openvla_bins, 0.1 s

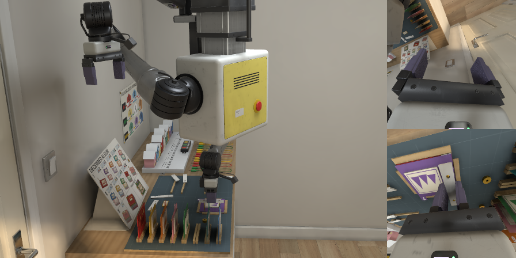R 77 296 1817, 3 96 27, -10 27 -96, 19. L -252 -148 1227, 7 96 27, -62 25 -74, 94. Base. Camera 855, -3 -96 -27

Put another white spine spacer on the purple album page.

128 136 130 128 128 128 0 128 128 128 128 128 128 255 128 128 128
